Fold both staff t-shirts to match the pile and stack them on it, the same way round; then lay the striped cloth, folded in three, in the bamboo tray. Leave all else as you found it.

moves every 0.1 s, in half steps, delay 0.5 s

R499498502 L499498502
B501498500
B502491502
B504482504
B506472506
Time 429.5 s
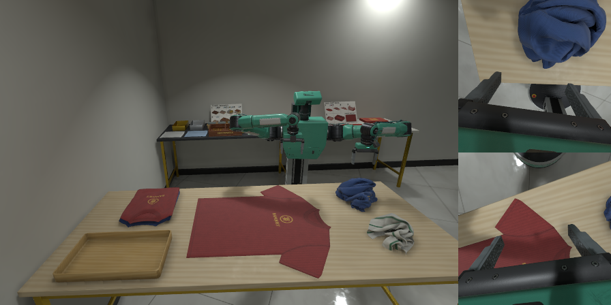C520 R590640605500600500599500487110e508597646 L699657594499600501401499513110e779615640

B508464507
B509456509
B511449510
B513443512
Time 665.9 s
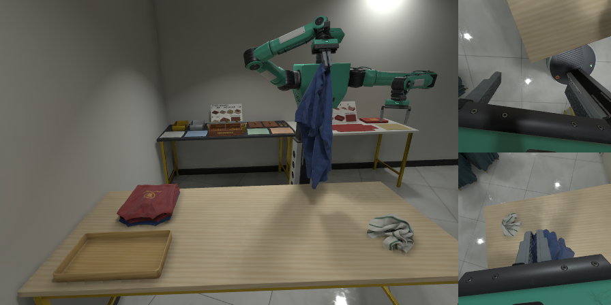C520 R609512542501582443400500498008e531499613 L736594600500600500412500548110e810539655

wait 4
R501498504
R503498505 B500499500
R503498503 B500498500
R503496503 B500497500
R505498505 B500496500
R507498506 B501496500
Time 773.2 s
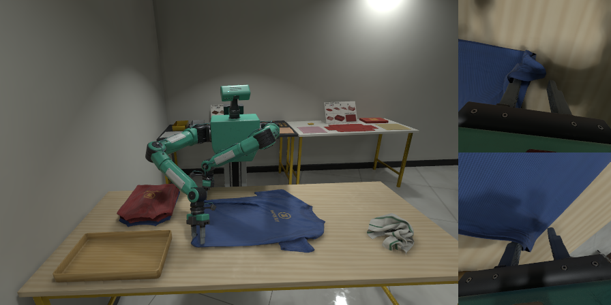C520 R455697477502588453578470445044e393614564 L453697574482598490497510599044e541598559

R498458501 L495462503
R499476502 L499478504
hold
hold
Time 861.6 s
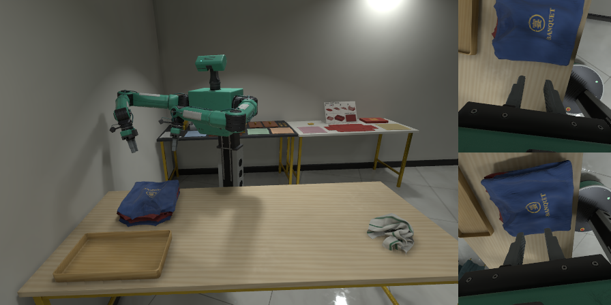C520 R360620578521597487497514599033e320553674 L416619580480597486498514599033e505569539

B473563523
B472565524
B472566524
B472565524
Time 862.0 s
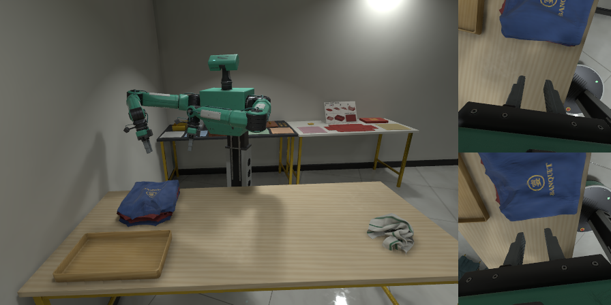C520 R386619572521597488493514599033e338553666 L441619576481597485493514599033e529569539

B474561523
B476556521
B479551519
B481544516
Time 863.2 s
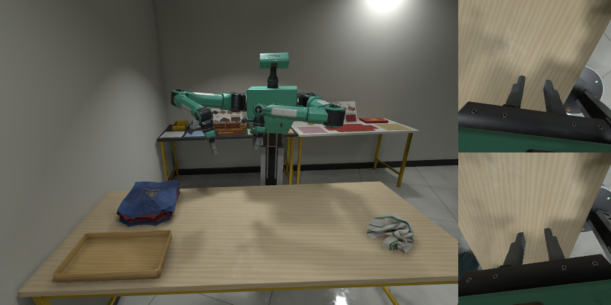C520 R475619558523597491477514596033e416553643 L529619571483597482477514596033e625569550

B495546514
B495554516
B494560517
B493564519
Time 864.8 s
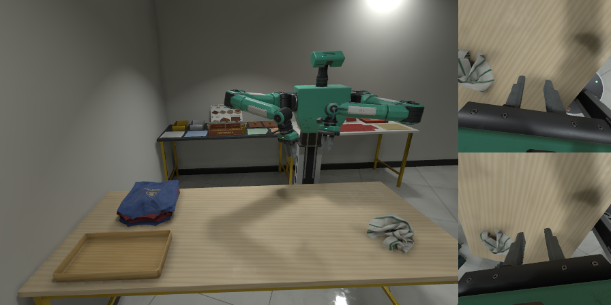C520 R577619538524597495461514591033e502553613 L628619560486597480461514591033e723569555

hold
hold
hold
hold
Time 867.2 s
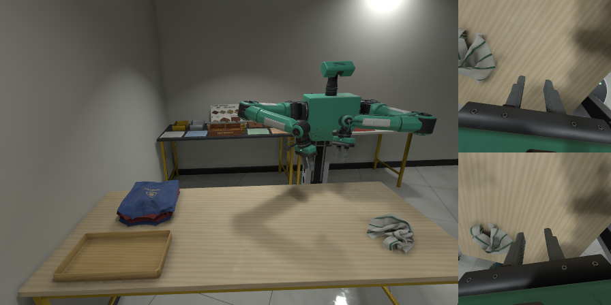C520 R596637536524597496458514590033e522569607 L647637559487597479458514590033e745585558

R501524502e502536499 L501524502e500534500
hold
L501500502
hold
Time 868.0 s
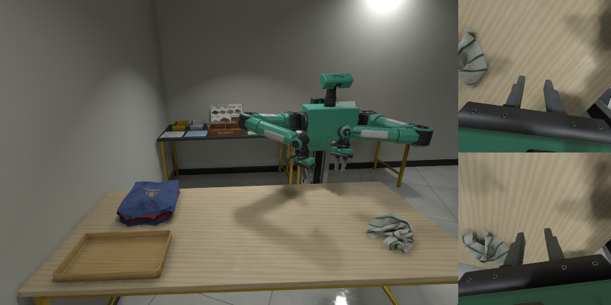C520 R596651536525597496458514590033e522586608 L647651559487597479458514590033e745601558

R568520454491472516500 L583520452505526489500
R568520454491472516500 L581520451505528489500
R563520457490472516500 L576518454505528489500
R561520456490472516500 L576518454506526487500
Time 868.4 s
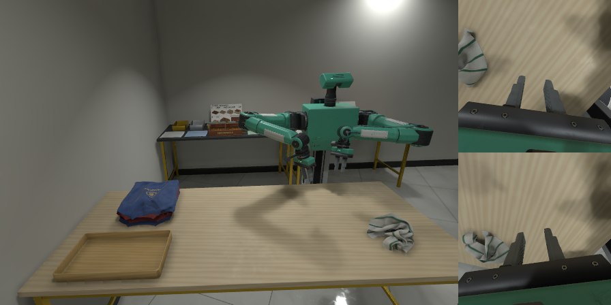C520 R596651536524597496458514589033e522585608 L647651559487597479459514590036e745601558

R562518455490472516500 L578518455506526487500e549500519
R564518453490472516500 L578520455506526487500e545494518
R564520455490472516500 L577522452505528489500
R561524456490470516500 L571524453505530491500
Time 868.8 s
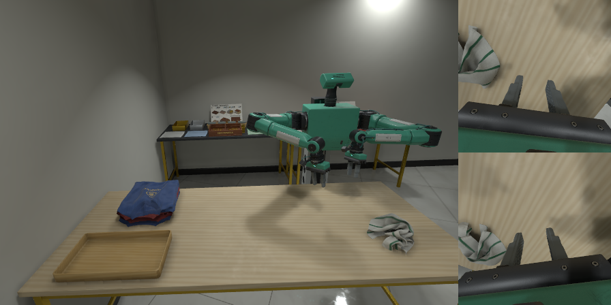C520 R610655526514599494439513578039e533584594 L663656549491598485478513597040e758603561

R559524456493470512500e578508455 L561524456503532495500
R561528458496468507500 L552528460503532497500
R561530458497468505500 L548532461505532497500
R559534458497466505500 L545534462505534497500
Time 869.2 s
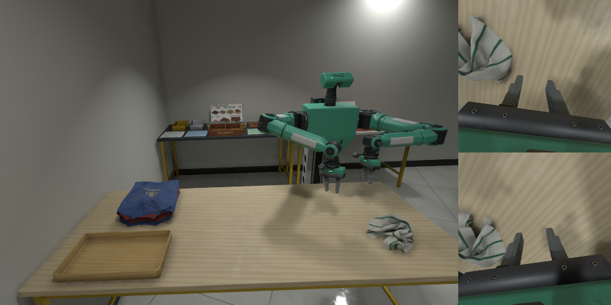C520 R622660516505599489423510563039e548584582 L679660539498599490498510599040e769603565

R558534455497466505500 L545532462504534499500
R559534458497468503500 L543532464502532499500
R558534460497468503500 L543530464502532499500
R558532460497468505500 L543530462502534499500
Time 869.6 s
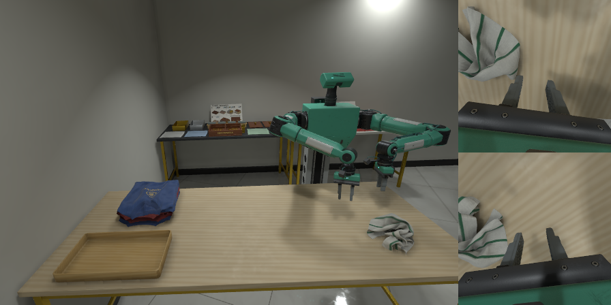C520 R635666507500599486410506544039e564586573 L692666530499600494521506598040e777604569

R559532458497466505500 L545530462504534499500
R554530461497468503500 L540530465504530499500
R533520476498480501500 L525518478502518499500
L508504494501508498500
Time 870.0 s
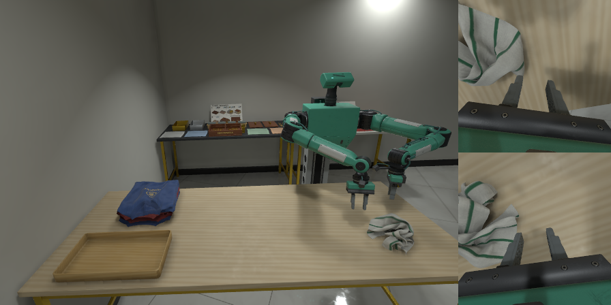C520 R646672498500599485403504524039e579593567 L700673523499600497541503591040e780608571

hold
L497496505498500499500
hold
hold
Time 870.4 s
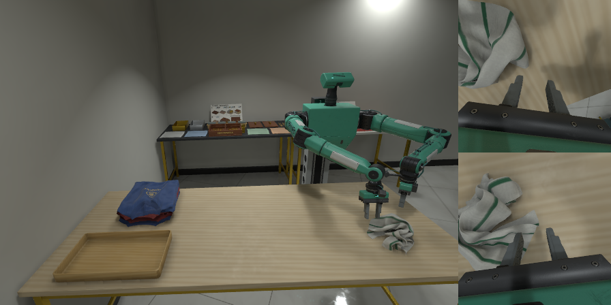C520 R660680489500599484400500498039e595601563 L711680514499600501562500578040e782610573

hold
R497498503 L495496503
R495498503 L493496502
L493496502
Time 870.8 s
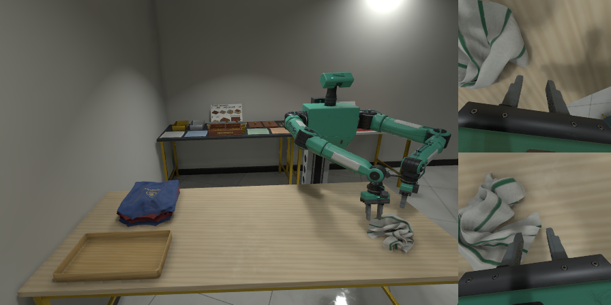C520 R660680488501599483400500497039e597602563 L711681514500600500564500577040e782611573

hold
hold
R497516497504500501500
R494534490508500500500
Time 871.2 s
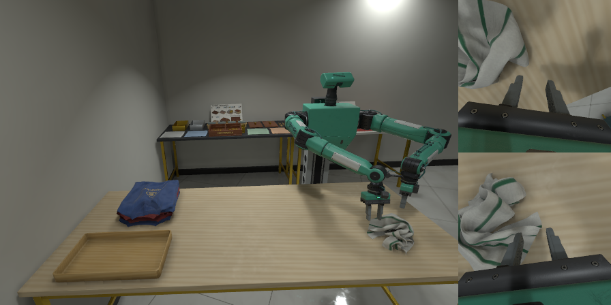C520 R660681488501599483400500497039e597602563 L711681514500600500564500577040e782611573

R495546486510500501500
R494544484508500500500
R496544491506500500500
R497546497
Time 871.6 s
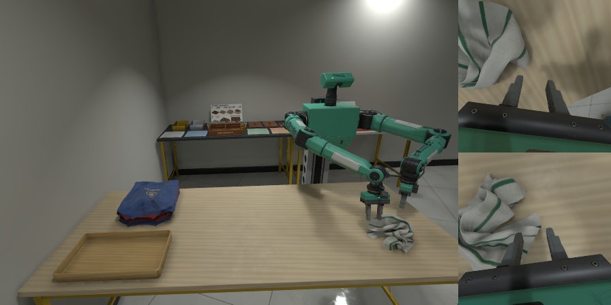C520 R660681488501599483400500497039e597602563 L710681514500600500564500577040e781611572

R498546499
R498546501500500500500
R497536503
R497524503
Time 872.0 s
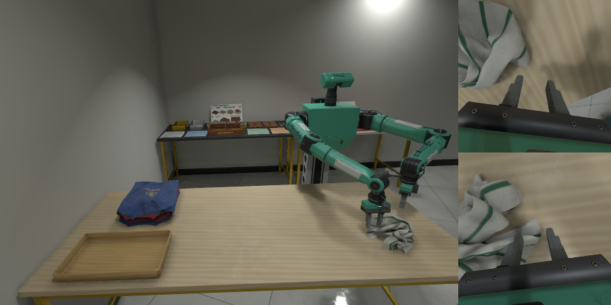C520 R659690485500600490400500498039e605610563 L710681514500600500564500577040e781611572

hold
hold
R497506503
hold
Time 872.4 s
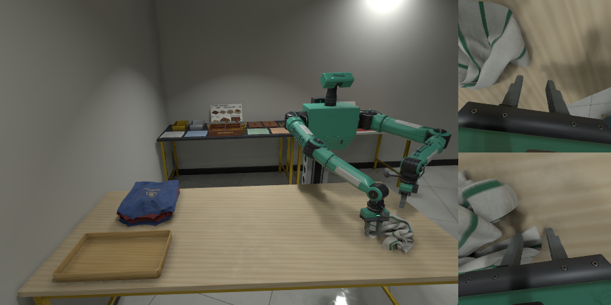C520 R659700484500600492400500497039e610617565 L710680514500600500564500577040e781611572

R497504503499500502461
hold
hold
hold
hold
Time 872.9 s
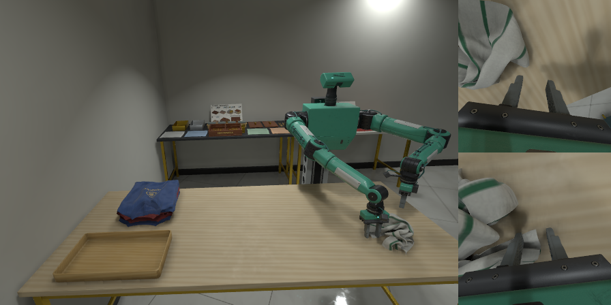C520 R659702484501600491400501497039e612619565 L710680514500600500564500577040e781611572

hold
hold
R490490506
R488474507
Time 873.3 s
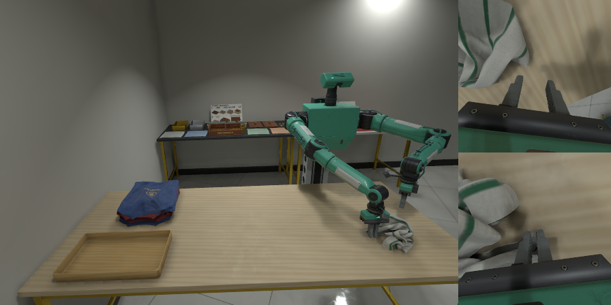C520 R659702484501600491400500498008e612619565 L710681514500600500564500577040e781611572

R483464508500506500500
R482464512499512498500
R479472515497518497500
R477482517497522497500
R475488516499526498500
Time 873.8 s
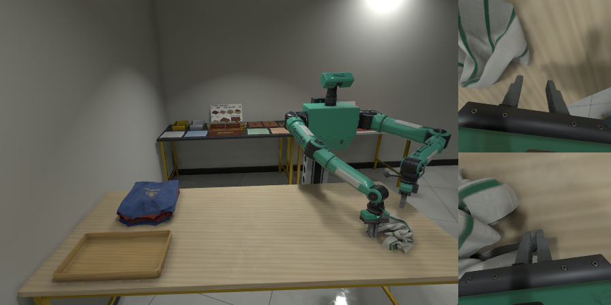C520 R659702484500600491400500498008e611619565 L710681514500600500564500577040e781611572

R475488514499526496500
R475488516497526495500
R475488516497526497500
R475488516497528497500
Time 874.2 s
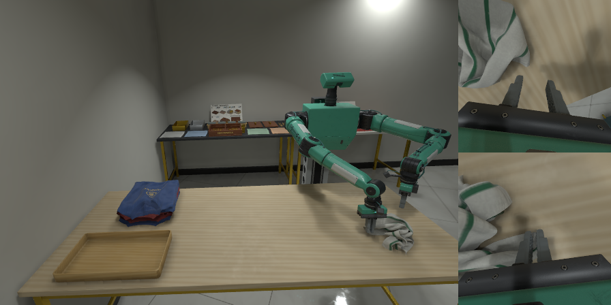C520 R656696485500600490400501503008e602613564 L710680514500600500564500577040e781611572

R477490515499526498500
R487492511
R495496505500506500500
hold
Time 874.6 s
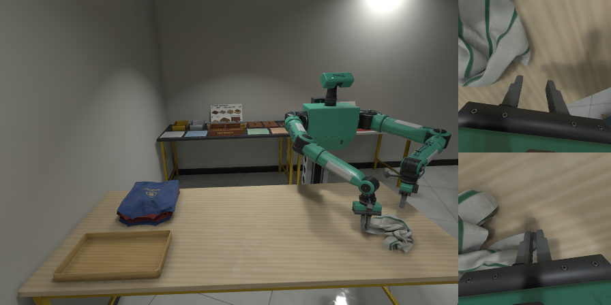C520 R651693488501599488403504524007e593610564 L710681514500600500564500577040e781611572

hold
hold
hold
R487498511499512498500e492496500
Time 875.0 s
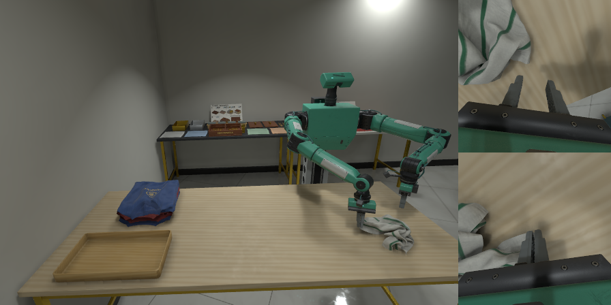C520 R646692491500599486408506539002e587607565 L710680514500600500564500577040e781611572

R478498519499526496500e478490504 Le497494497
R471496521500532494500
R471496523502532494500
R471498521501532496500
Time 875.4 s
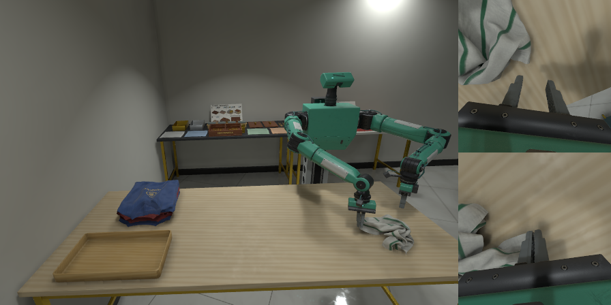C520 R647692491500599486408505540002e587607565 L710681514500600500564500577040e781611572

R473498522501532496500
R473498522501532496500
R473498524499532496500
R473498522499532496500
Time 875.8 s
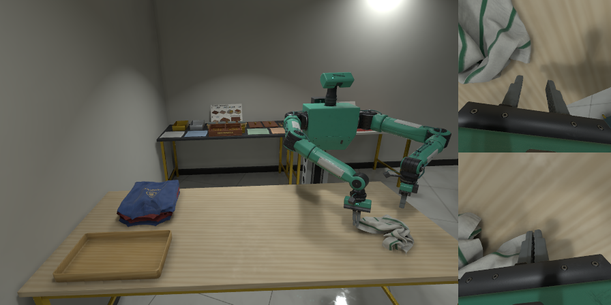C520 R643691494501599486417508555002e583605565 L710680514500600500564500577040e781610572

R473500522501530496500
R473500524501532496500
R472502528502532494500
R471502530500532494500
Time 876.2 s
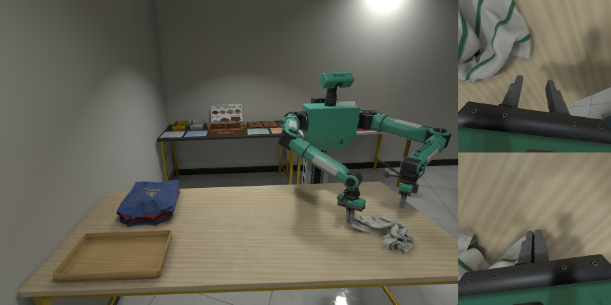C520 R637691498500599486432510573002e576603567 L710681514500600500564500577040e781610572

R471504532499532496500
R471502530501532496500
R471502530501532496500
R471504530501532496500
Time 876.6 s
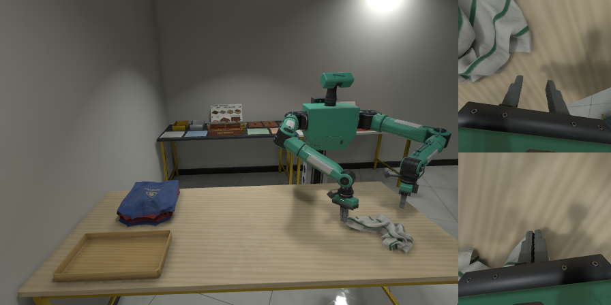C520 R632692502500599486451512586002e570601569 L710681514500600500564500577040e781610572

R473504530499528496500
R482502520501518496500
hold
R499500502500502500500
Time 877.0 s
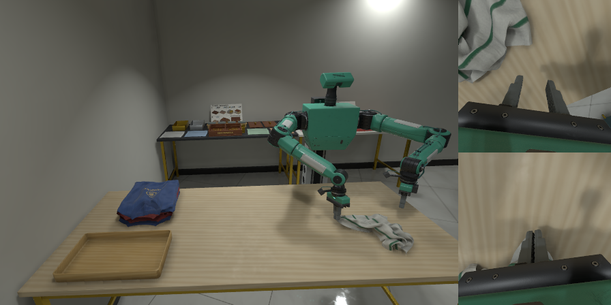C520 R626693508500599486472513595002e562600572 L710680514500600500564500577040e781610572

hold
R499498502
hold
L497500503
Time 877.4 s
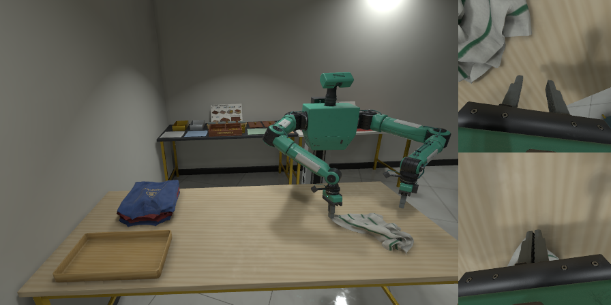C520 R621693513501599486489514598002e556600575 L710680514500600500564500577040e781610572

L481510509500492500500
L464522517500486500500
L455530521500482500500
L455530521500480500500
L455530521500480500500
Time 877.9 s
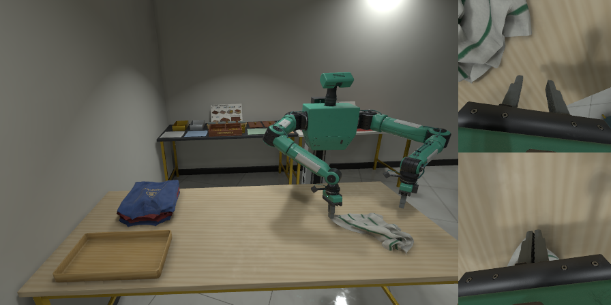C520 R621693513500599486489514598002e556600575 L710680514500600500564500577040e781610572

L455530521498482499500
L457534520498484499500
L464540517500484500500
L478546511
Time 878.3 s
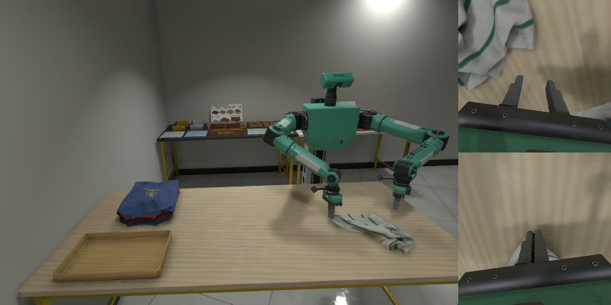C520 R621693513500599486489514598002e556600575 L703685517500600500555500583040e778612570

L492552506
L499542504e490518499
Re510496494 L501526502
L500508500
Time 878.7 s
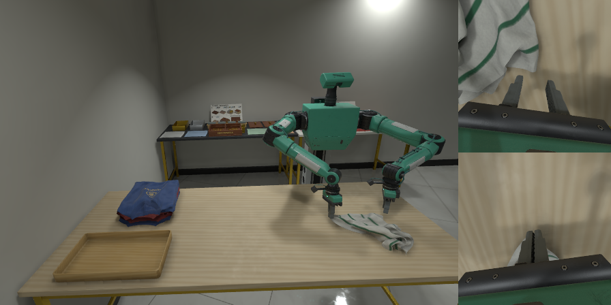C520 R621693513500599486489514598002e556600575 L694692521500600500544500590040e772617568

hold
hold
L499504502500500500500
L501504502500500500461
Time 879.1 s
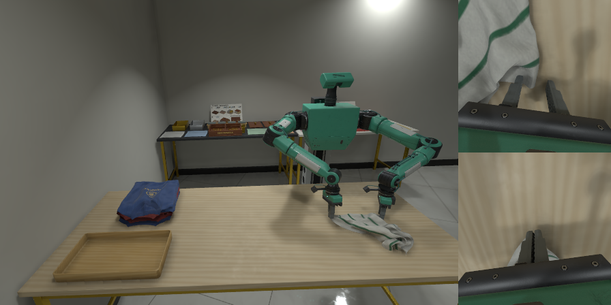C520 R621694513500599486489514598002e556600575 L692702522500600501542499591039e769622568

hold
hold
hold
hold
hold
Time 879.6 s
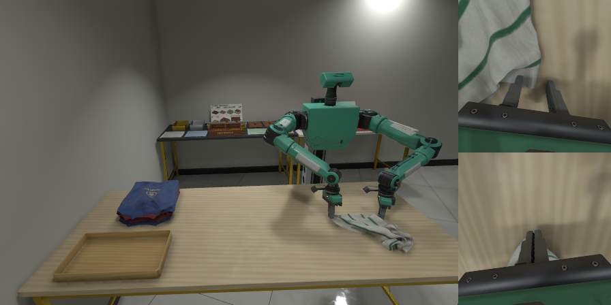C520 R621694513500599486489514598002e557599575 L692702522500600500542500591039e769622568

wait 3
R499494504 L501500502500498500500
R497472512504504499500 L504486501498486499500
R493446517506508500500 L504468499496474501500
R491428516504508499500 L504454499494470500500
R493428511501506498500 L504452501494468500500
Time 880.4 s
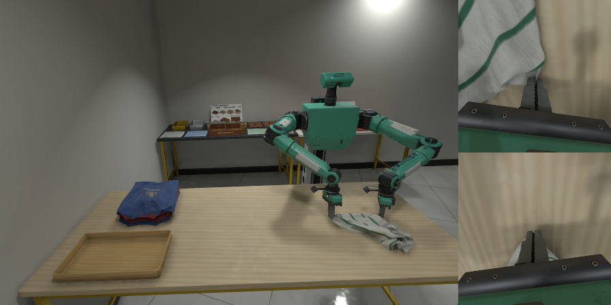C520 R621693513500599486489514598002e557599575 L692702522500600500542500591003e769622568

R493428502496504499500 L506454502496468501500
R493428494492504500500 L506454500495468503500
R494428492490502499500 L505450497493468502500
R492428490490502499500 L503446497494470500500
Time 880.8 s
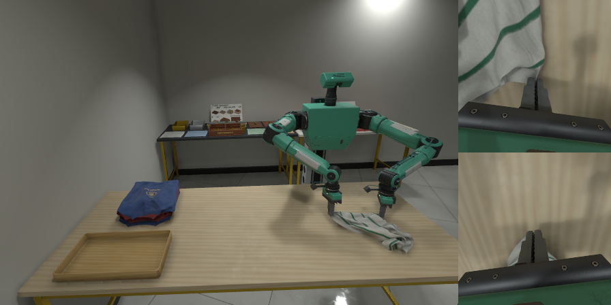C520 R621688514500599488491512599002e555596576 L692700521500600498533502594003e770621568

R492428490490502499500 L502436494492478500500
R492430490489502501500e495466511 L501424490490490499500e503462495
R492430490489502501500e494464513 L502418486488498499500e505456497
R492428490488502499500 L502416484486500498500e504460499
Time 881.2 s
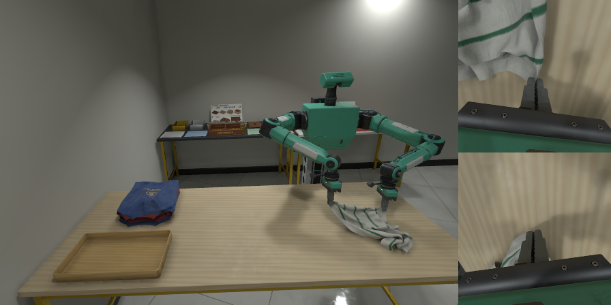C520 R619674514501599486495514599002e551589579 L693690521500600494511506599002e773617569

R494426490488502499500 L501416482485500500500e501464498
R494428490489502501500 L500416484487502501500e501460498
R493428488489502501500 L500416484488502499500
R493426486490500499500 L501414482488502499500
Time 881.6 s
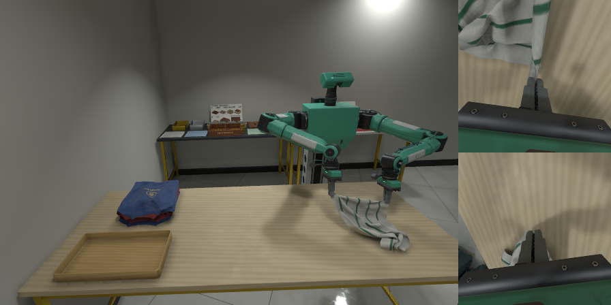C520 R618661512501598479496521598002e548582582 L694679519500599489495511599002e775612569

R493428488490500499500 L498416483488502499500
R495430488490500499500 L498416485486502498500
R495430488489500501500e504472507 L498416485486502498500
R495428486489500501500e506470508 L498416483488500499500
